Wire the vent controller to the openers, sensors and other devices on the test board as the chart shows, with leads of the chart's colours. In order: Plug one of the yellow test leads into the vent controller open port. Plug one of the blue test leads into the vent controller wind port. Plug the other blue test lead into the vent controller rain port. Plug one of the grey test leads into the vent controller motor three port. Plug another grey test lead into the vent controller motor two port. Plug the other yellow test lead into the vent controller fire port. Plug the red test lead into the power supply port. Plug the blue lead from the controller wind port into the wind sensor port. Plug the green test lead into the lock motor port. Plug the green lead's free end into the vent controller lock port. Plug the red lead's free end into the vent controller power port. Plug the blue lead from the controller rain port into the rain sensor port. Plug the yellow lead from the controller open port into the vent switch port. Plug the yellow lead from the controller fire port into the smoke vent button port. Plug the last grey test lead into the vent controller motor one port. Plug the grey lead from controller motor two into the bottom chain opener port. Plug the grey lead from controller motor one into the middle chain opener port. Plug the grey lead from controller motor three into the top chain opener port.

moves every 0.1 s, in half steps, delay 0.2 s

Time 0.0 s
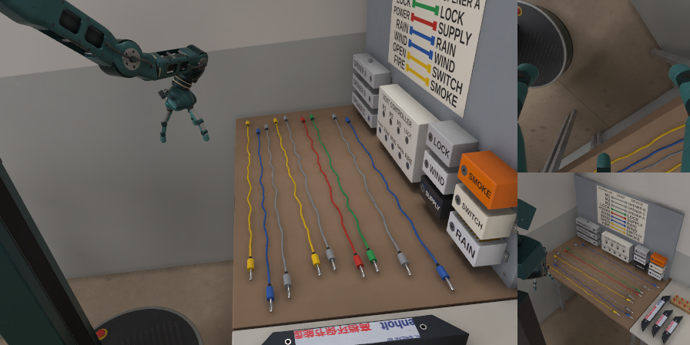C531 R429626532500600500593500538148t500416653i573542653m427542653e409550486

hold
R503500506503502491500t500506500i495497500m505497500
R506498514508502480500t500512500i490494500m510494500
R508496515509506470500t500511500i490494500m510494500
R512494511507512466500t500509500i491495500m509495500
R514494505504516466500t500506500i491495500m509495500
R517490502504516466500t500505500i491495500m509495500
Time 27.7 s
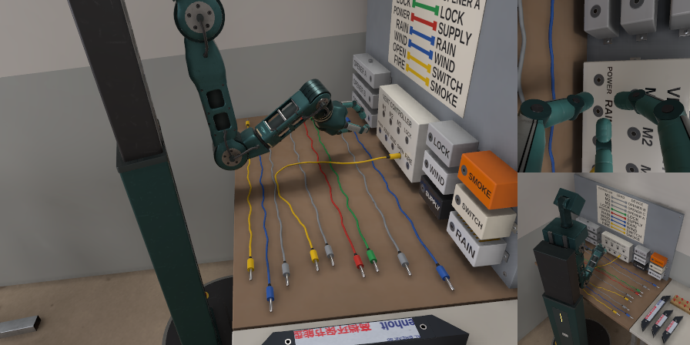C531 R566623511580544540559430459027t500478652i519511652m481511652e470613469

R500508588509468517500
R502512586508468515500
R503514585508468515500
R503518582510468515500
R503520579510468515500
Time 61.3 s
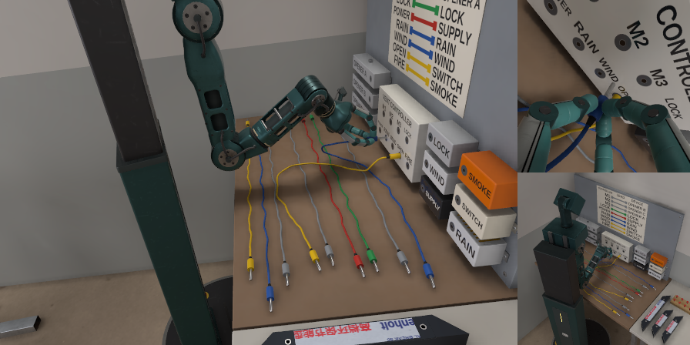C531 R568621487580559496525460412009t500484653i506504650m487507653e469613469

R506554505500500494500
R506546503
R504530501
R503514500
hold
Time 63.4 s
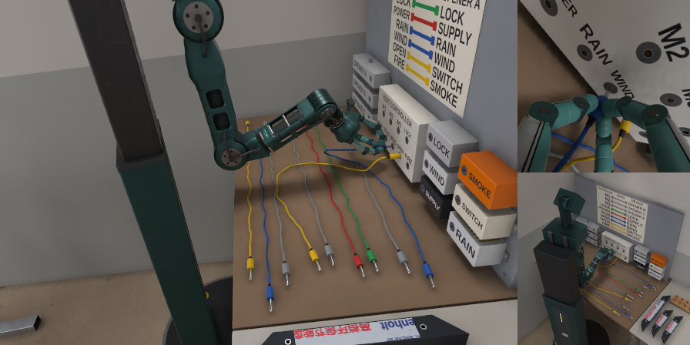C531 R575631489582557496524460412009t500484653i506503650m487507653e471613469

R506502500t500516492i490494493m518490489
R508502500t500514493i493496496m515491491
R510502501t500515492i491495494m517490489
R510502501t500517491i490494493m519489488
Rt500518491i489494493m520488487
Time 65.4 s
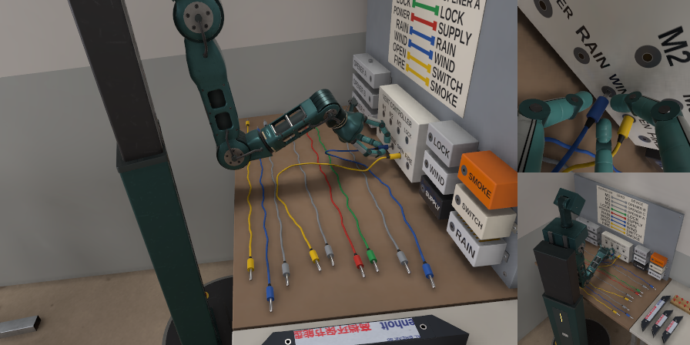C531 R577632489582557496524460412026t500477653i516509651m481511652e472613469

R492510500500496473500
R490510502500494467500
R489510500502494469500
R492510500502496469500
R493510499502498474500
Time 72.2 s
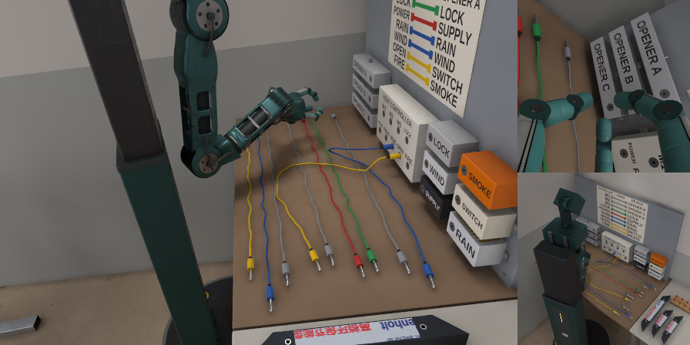C531 R533618542569527567569447450027t500478652i519511653m481511652e452612460

R414518540490462505500
R412520533492462506500
R412524524492462506500
R411526516490462505500
R411532510489464506500
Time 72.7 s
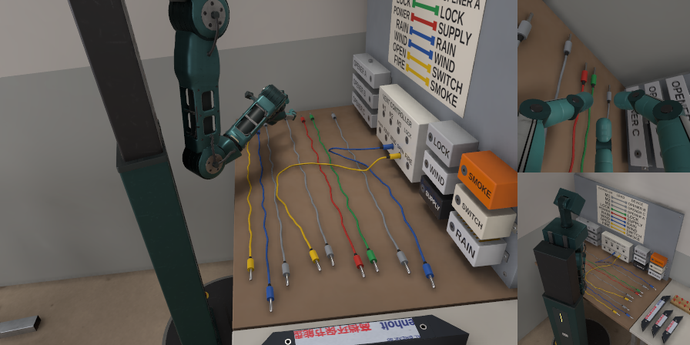C531 R510622553541535584583448481027t500478652i519511653m481511652e454612458

R415534503488466508500
R423534497488468508500
R440534494489476509500
R464538491489486509500
R484534491490496507500
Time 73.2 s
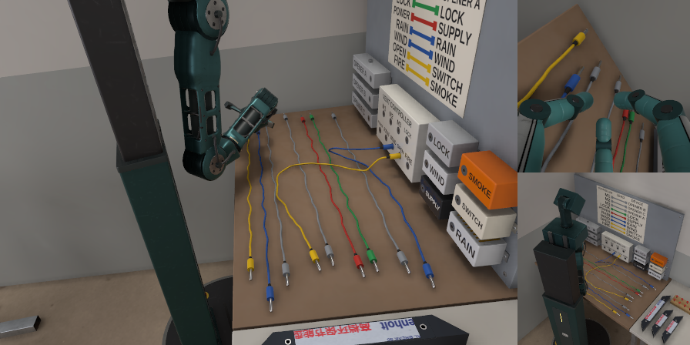C531 R487631554513545588587452512027t500478652i519511653m481511652e455612455

hold
R500504497499500501500
hold
hold
R502514530t500501500i497498499m502499500
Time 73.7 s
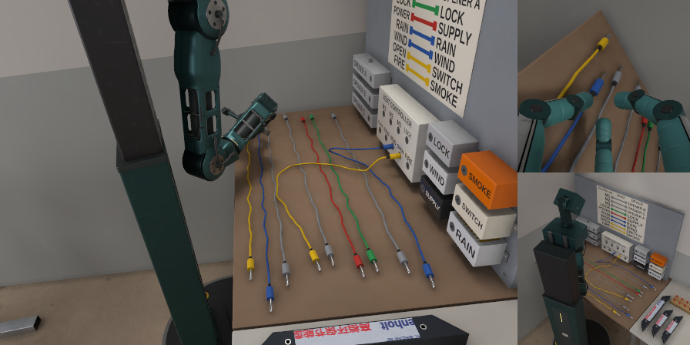C531 R484636553508550586588456517027t500478652i519511653m481511652e455612454

R505526556t500504499i494496497m505497498
R508530562499500501500t500501500i498499499m502499499
R506530549i502501501m499501501
R503526532
R501522517m498501501
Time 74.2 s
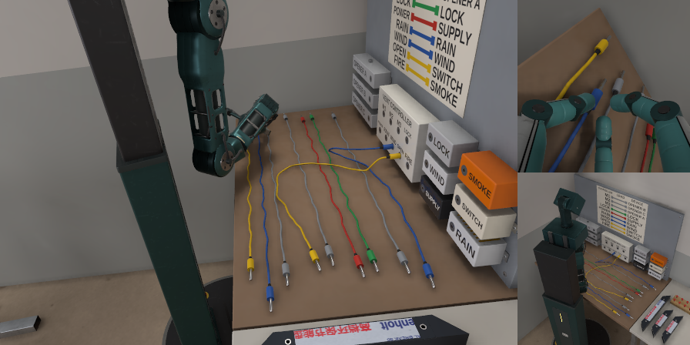C531 R485641563508550586589457517021t500480652i515509651m484509651e460613460

R500516506
R501510501
R500508500
Rm498501500
hold
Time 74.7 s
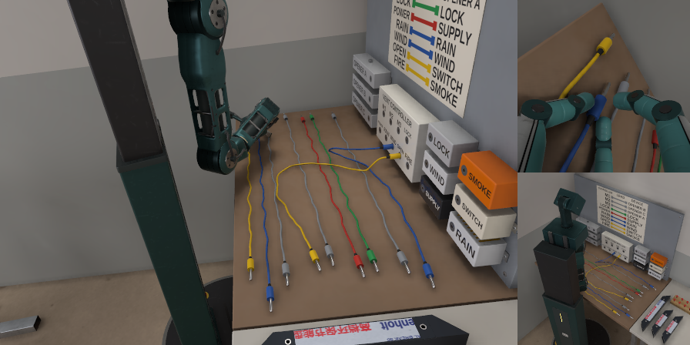C531 R485645566508550586588457517024t500479652i518510653m483510652e463613463

Rt500502501i497498500m501500501
Rt500504500i495497500m502499501
Rt500505500m503499501
Rt500505500i495497500m504498500
Rt500501499i498499499m501499499
Rt500505498i494496497m506496497
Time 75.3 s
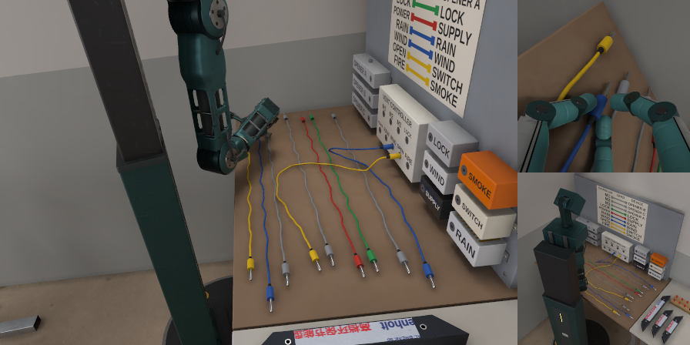C531 R485645566508550586588456517018t500483652i514508653m485509653e463613463

Ri494496497m507496497
hold
Rt500505498
hold
hold
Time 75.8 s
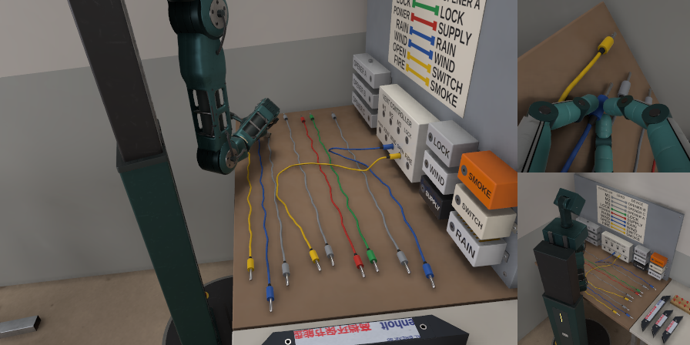C531 R485646566508550586589457517010t500484652i507504650m487508652e463613463

hold
Rt500504499i501501501m505497498
hold
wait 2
R501492499
R504482496
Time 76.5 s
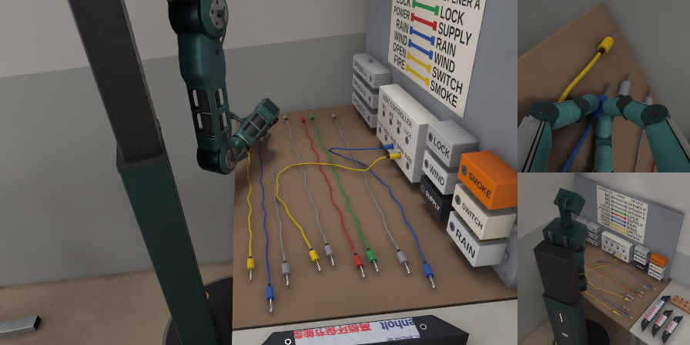C531 R485646566508550586589457517010t500484653i507504651m486508653e463613463

R514472488497510497500
R525468479496522493500
R534468466493530490500
R543470460493534490500
R549476456490536490500
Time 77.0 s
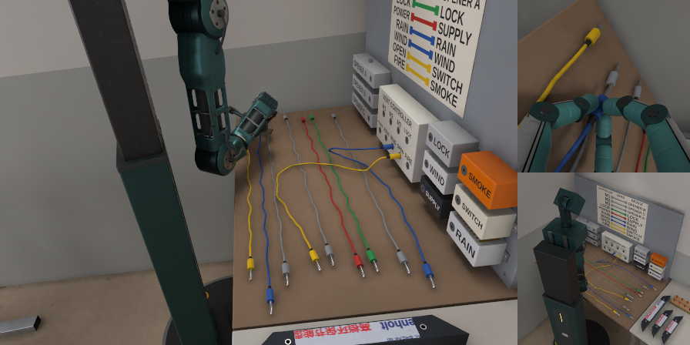C531 R489640563518552583589455510010t500484653i507504651m486508653e461613461

R555482453490538490500
R558486450491538489500
R561486450491536489500
R561488450491536489500
R562490448491536489500
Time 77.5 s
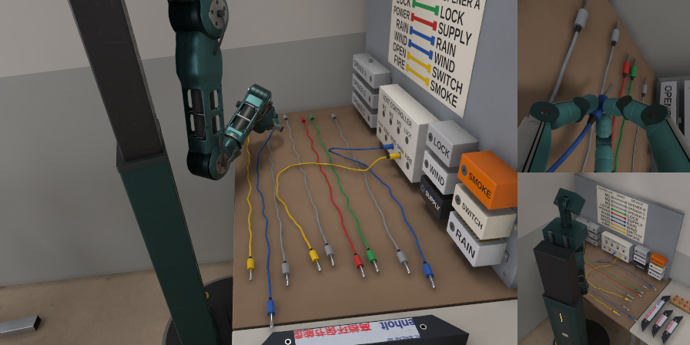C531 R504635550547556568583447485010t500484653i507504651m486508653e458612455

R565492448490536490500
R566494447490536490500
R569496447491538489500
R569496447491538489500
R569496447488536489500
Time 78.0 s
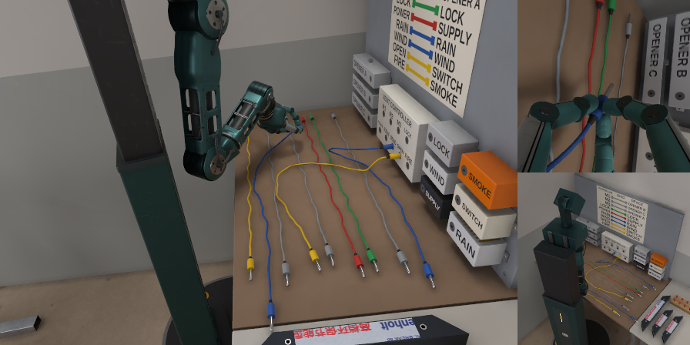C531 R521633536571555544570438466010t500484653i507504651m486508653e455612454

R570496448488536489500
R572498449490536490500
R572500449491536489500
R572500449491536489500
R570500451491536489500
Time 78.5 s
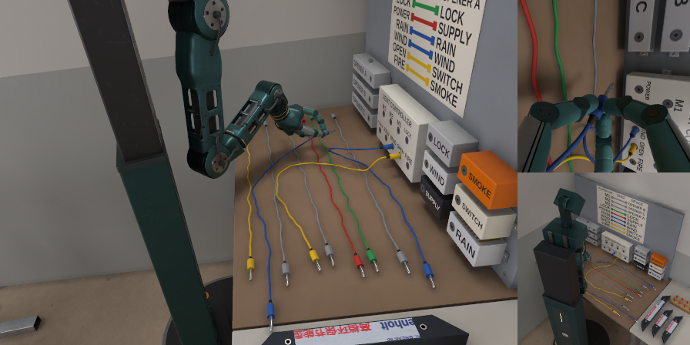C531 R540632521585551514550428452010t500484653i507504651m486508653e457613459

R572500455490536490500
R571502459490536490500
R567502467491532492500
R557502474493528493500
R545500481497516494500
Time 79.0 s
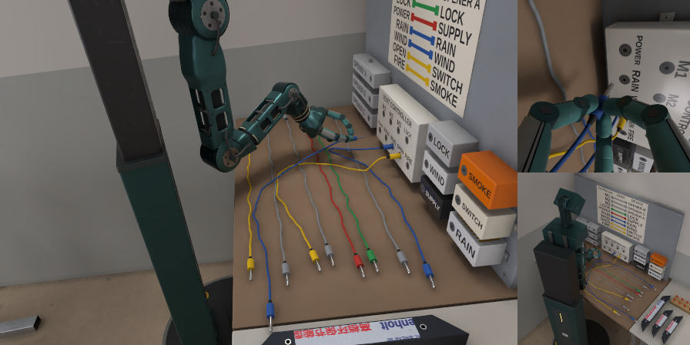C531 R559632508589542482527420446010t500484653i507504651m486508653e464613467

R534500490
R518500495500500500500
R507500498
hold
hold
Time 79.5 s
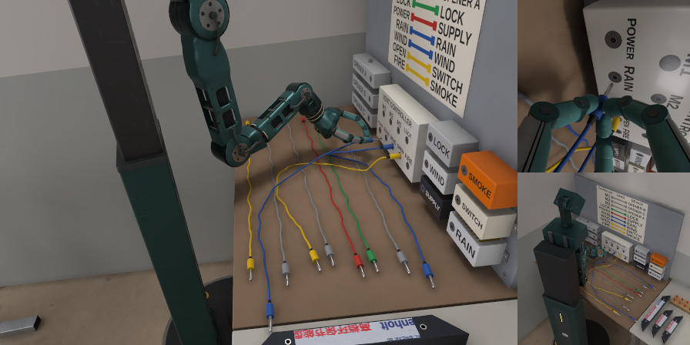C531 R568632504588539472519419445010t500484653i507504651m486508653e471613472

R506498503499498501500
R511496502500496503500
R517498502
R518500501
R520500502
R518500501
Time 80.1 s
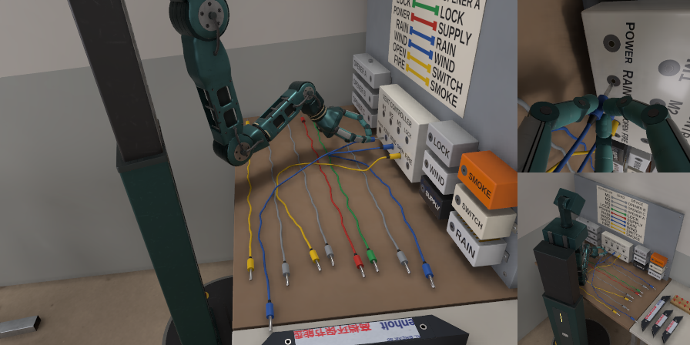C531 R570632505587541474521419446010t500484653i507504651m486508653e473613473

hold
hold
R500500500
hold
Rt500503499m504498499
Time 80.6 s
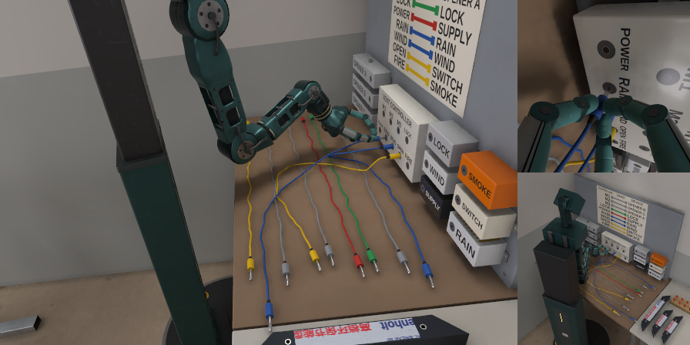C531 R574632505588541474521419446010t500484653i507504651m486508653e475613475

Rt500501500m501499500
Rt500499500m499500500
Rt500499500i501501500
Rt500498499i502501500m498501499
Rt500498499i503502500
Rt500496500i507504501m496502500
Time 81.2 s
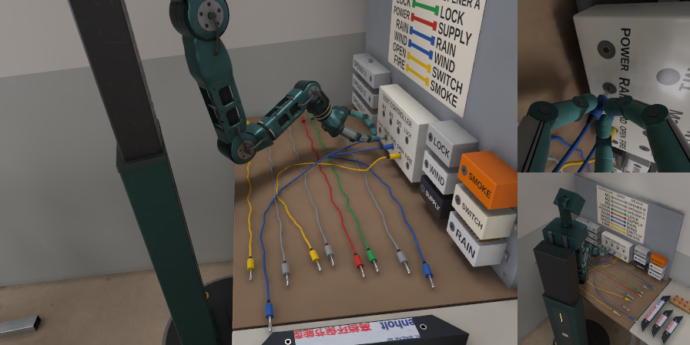C531 R574632505588541474521419446012t500482653i508504651m485509653e475613475

Rt500498500i507504501m498501500
Ri506504501
Ri504502501
R500502500499498499500
R498506496500492489500i502501501
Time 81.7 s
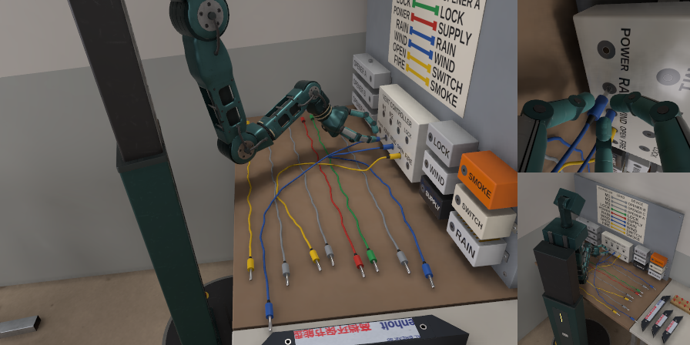C531 R574632505588541474521419446022t500480653i515509652m483510652e475613475

R496512493501484479500
R493516490502478472500
R493516490500480473500
R496510493499488483500
R499502499501494493500
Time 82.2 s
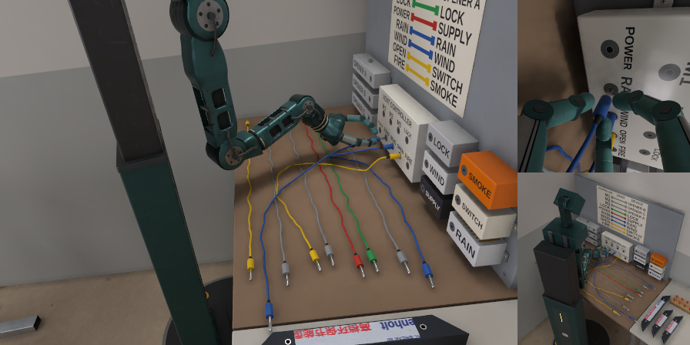C531 R573634504595527484515416447024t500480653i518510653m483510652e467614470

hold
hold
hold
Rt500503500i497499500m502499500
Rt500505500i496497500m504498500
Rt500505500i495497500m504498500
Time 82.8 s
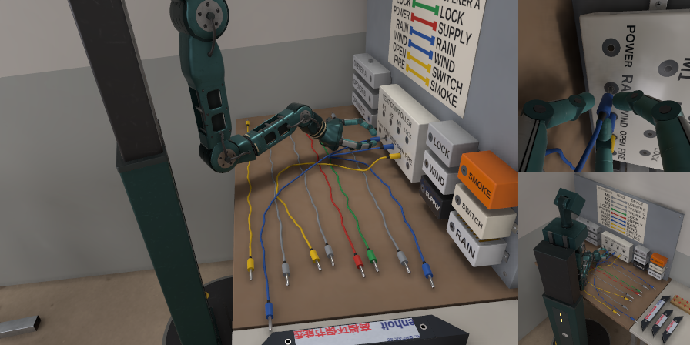C531 R573634504597522488513416448024t500480653i518510653m483510652e463613467

Rt500505500i495497500m504497500
Rt500505500i495497500m504497500
Rt500501500i499500500m505497500
Rt500508496i490494494m510494494
Rt500516491i480488486m519489487
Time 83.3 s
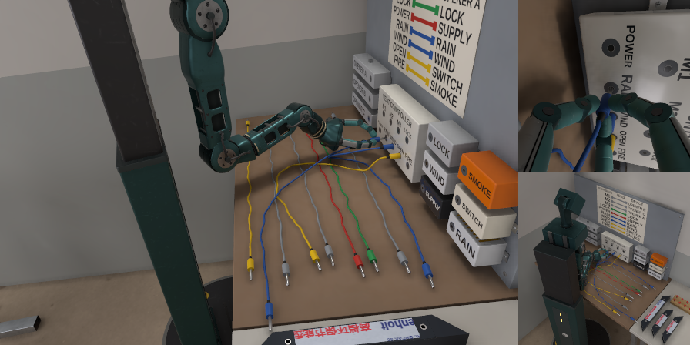C531 R573634504597522488513416448013t500486653i513507654m487508653e463613467

Rt500516491i479488486m519489487
R508500500i481489488m518490488
R516498501t500514492
R521498501t500515491i480488487m519489487
R524500501t500517490i478487485m521488485
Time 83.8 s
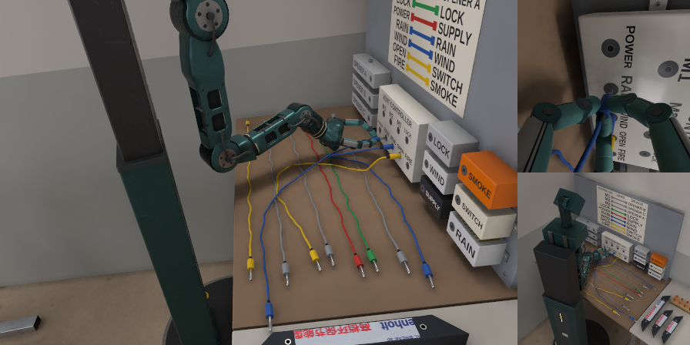C531 R574634504597522488513416448010t500487652i511507652m489507652e463613467

R527500500t500519489i476486482m523487483
R527500500t500520489i475485482m524486482
R533500500
R535500500
R527500500
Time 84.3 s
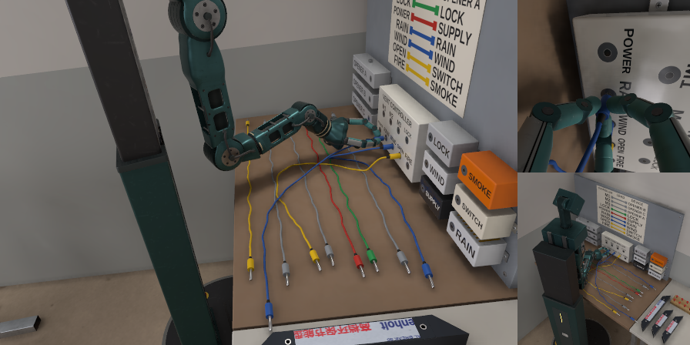C531 R577634504597522489513416448009t500488652i511506651m489507651e467614469

R517500499
R510500498
R501500499
hold
R501500499
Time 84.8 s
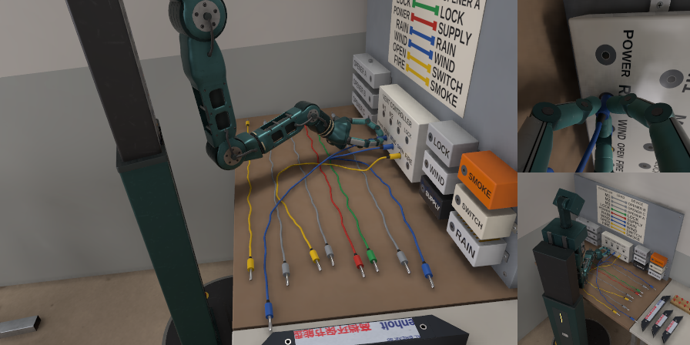C531 R579634504597522489513416448009t500488652i511506651m489507651e468613470

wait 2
Rt500510495i486492492m513493493
Rt500499500i499500500m501500500
Ri501500500m499500500
Rt500499500i501501500m499501500
Rt500499499i501501499m499501499
Rt500498500i502501500m498501500
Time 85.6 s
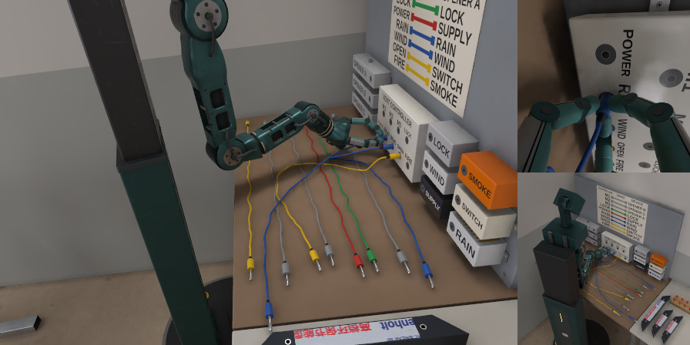C531 R578634504597522489513416448013t500485652i513507652m487507652e467614469

Rt500493500i505503500m495503500
Ri506504501
Ri504502500
Ri502501500
R499498501
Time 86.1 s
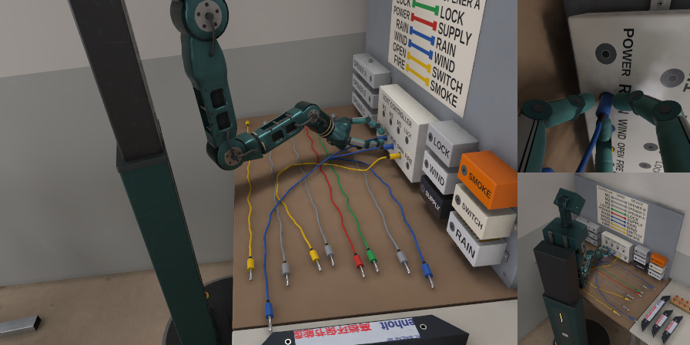C531 R579634504597522488513416448025t500479652i518510652m483510652e468614469

R494496503
R485492508m499500501
R475484512
R472470509503502497500
R477456501507504493500
R487450479511510491500
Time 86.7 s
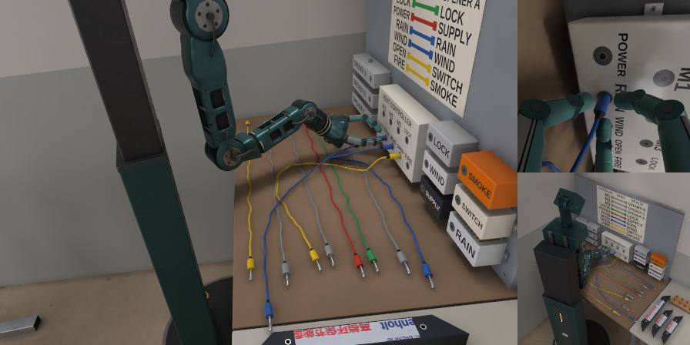C531 R576632505597522488513416448027t500478652i519511652m481511653e466614469

R493454449515520492500
R495464427518528495500
R496470419518532498500
R493476417518534498500
R492482418515534498500
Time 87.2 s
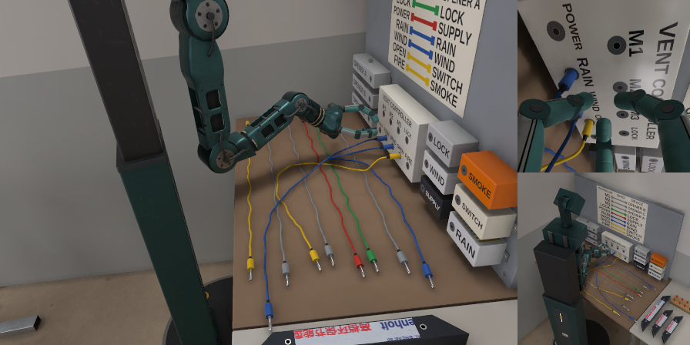C531 R572621497596518478501422438027t500478652i519511652m481511653e462613466

R489488418515534498500
R487490420515534498500
R485492420517536499500
R480496421517536499500
R479498423515534498500
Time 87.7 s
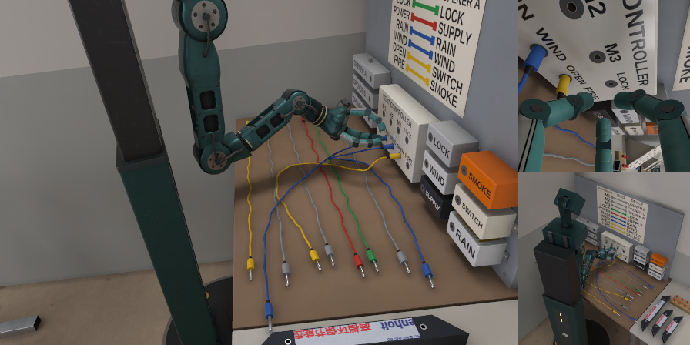C531 R569617474586523454480432429027t500478652i519511652m481511653e458613466

R476500426514534500500
R472502427514536500500
R469504430515536498500
R468506432515534498500
R465508435515534498500
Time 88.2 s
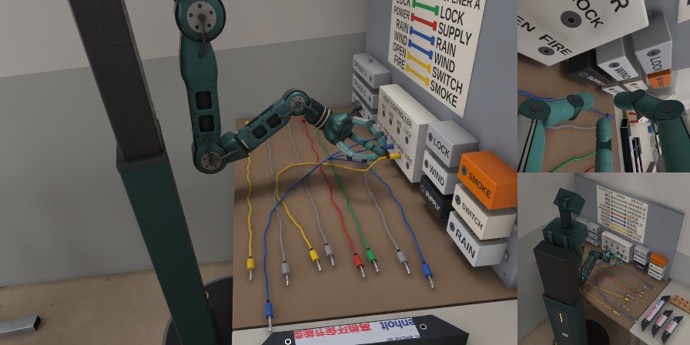C531 R563617454568531433457443430027t500478652i519511652m481511653e456613466

R462510438513536498500
R460512441513536498500
R457514443515534498500
R454514446515534498500
R453516451513534498500
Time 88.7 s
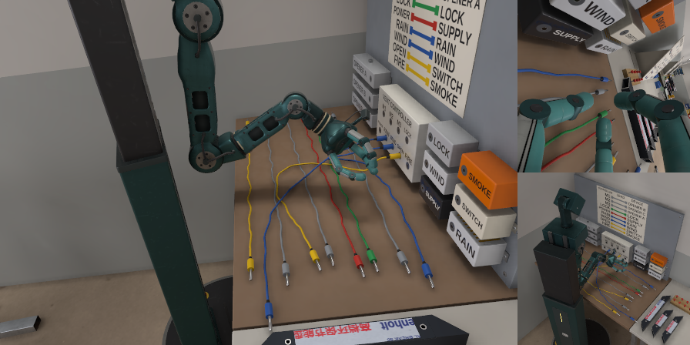C531 R553619436545540420436453440027t500478652i519511652m481511653e454613468

R452520455513536498500
R449524458514536500500
R446526461514536500500
R445528465513534501500
R445530471513532501500
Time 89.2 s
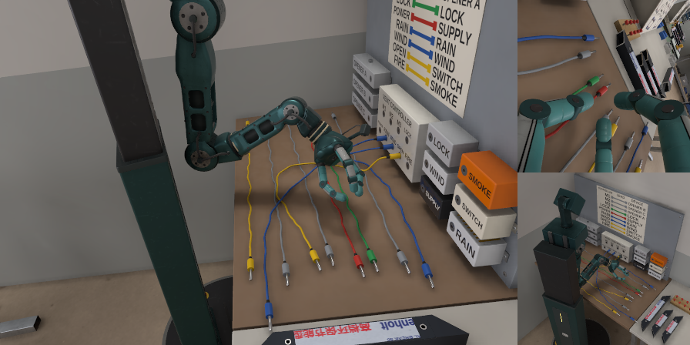C531 R540624423520550416419461457027t500478652i519511652m481511653e452612470

R453534480510524504500
R466538493506514508500
R482530499502506510500
R494514500
hold
